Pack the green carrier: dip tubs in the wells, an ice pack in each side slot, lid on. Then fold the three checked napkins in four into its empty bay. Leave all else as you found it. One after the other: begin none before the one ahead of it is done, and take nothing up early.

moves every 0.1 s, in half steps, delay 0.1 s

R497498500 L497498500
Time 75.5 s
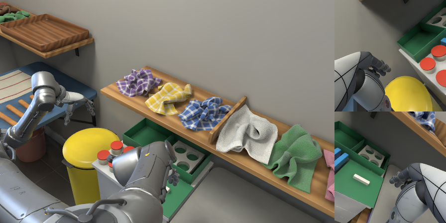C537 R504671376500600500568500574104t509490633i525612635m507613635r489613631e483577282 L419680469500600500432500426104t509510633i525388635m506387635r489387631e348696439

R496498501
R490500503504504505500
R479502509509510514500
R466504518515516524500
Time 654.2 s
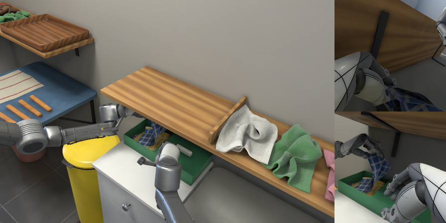C537 R506686424473585545542468585024t515531634i525571636m506571635r489544572e520626296 L504673475595532505468591525000t517458635i526446636m507446635r489453560e386669425

Lt503475490
Lt503475490
Lt503475490
Lt503475490
Lt503475490
L497498497501500502500t503475490
L497500497503500503500t503475490
L499504498505502506500t503475490
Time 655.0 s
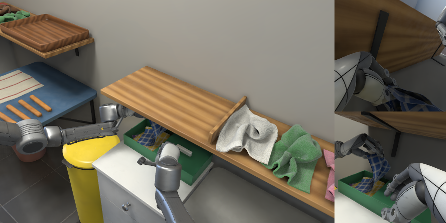C537 R506686424473585545542468585024t515531634i525571636m506571635r489544572e520626296 L504673474594533505467591525000t517458635i526446636m507446635r489453560e386669425

L500508497508502509500t503475490
L503510497510500512500t503475490
L502512496513500515500t503475490
L502512496513502515500t503475490
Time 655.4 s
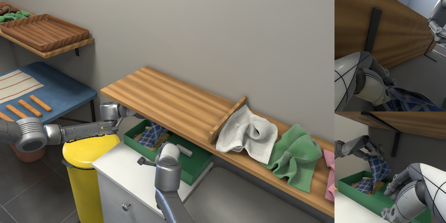C537 R506686424473585545542468585024t515531634i525571636m506571635r489544572e520626296 L505676474591541507459586532000t517458635i526446636m507446635r489453560e385668427

L502512496513502515500t503475490
L503512495511502514500t503475490
L502514496511502514500t503475490
L503516497513502515500t503475490
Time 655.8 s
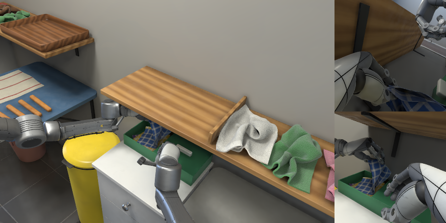C537 R506686424473585545542468585024t515531634i525571636m506571635r489544572e520626296 L507680473586549510451578540000t517458635i526446636m507446635r489453560e384667430

L502514499513502515500t503475490
L502514496513502515500t503475490
L500514497511500514500t503475490
L500512497510500512500t503475490
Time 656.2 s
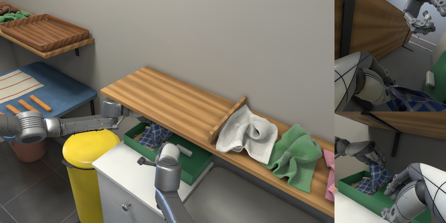C537 R506686424473585545542468585024t515531634i525571636m506571635r489544572e520626296 L507685473580558515442567547000t517458635i526446636m507446635r489453560e384664433

L500510497509502511500t503475490
L499504498505502509500t503475490
L497502497t503475490
L496498498501500502500t503475490
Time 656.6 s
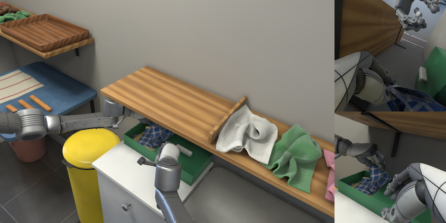C537 R506686424473585545542468585024t515531634i525571636m506571635r489544572e520626296 L508687473577562516440562550000t517458635i526446636m507446635r489453560e384663434

L496498498t503475490
Lt503475490
Lt503475490
Lt503475490
Lt503475490
L496498498501500502500t503475490
L493500501t503475490
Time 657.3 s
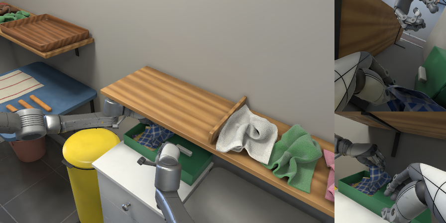C537 R506686424473585545542468585024t515531634i525571636m506571635r489544572e520626296 L508687473577562516439562550000t517458635i526446636m507446635r489453560e384663434

L491504505504502505500t503475490
L486510509505502506500t503475490
L484512508506502508500t503475490
L479514509508502509500t503475490
